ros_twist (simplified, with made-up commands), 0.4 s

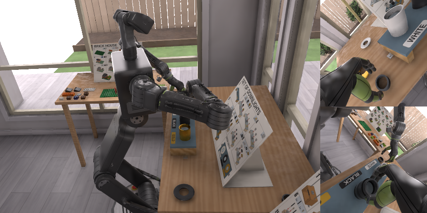R 267 -13 960, 0 -1 -100, -8 100 -1, 43, tips 15 17 124, 24 75 125, 6 74 125, -10 43 56, -22 42 51. L 308 297 868, 0 2 -100, -84 55 1, 58, tips 16 -10 125, 24 -83 125, 6 -84 125, -10 -41 66, -21 -39 59. Base. Camera -52 -1200 1752, 13 84 -52, 98 -21 -8

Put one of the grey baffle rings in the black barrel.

right_twist: {linear: {x: 0.001, y: 0.001, z: 0.001}, angular: {x: 0.01, y: -0.01, z: 0.00}}
right_gripper: {position: 0.054}
right_thumb: {thumb_x: 0.000, thumb_y: -0.034, thumb_z: 0.003}
right_index: {index_x: 0.001, index_y: 0.027, index_z: 0.002}
right_middle: {middle_x: 0.000, middle_y: 0.027, middle_z: 0.003}
right_ring: {ring_x: 0.001, ring_y: -0.003, ring_z: 0.003}
right_little: {little_x: 0.000, little_y: 0.000, little_z: 0.000}
left_twist: {linear: {x: 0.000, y: 0.000, z: 0.000}, angular: {x: 0.00, y: 0.00, z: 0.00}}
left_gripper: {position: 0.058}
left_thumb: {thumb_x: 0.000, thumb_y: 0.000, thumb_z: 0.000}
left_index: {index_x: 0.000, index_y: 0.000, index_z: 0.000}
left_middle: {middle_x: 0.000, middle_y: 0.000, middle_z: 0.000}
left_ring: {ring_x: 0.000, ring_y: 0.000, ring_z: 0.000}
left_little: {little_x: 0.000, little_y: 0.000, little_z: 0.000}
cmd_vel: {linear: {x: 0.000, y: 0.000}, angular: {z: 0.000}}
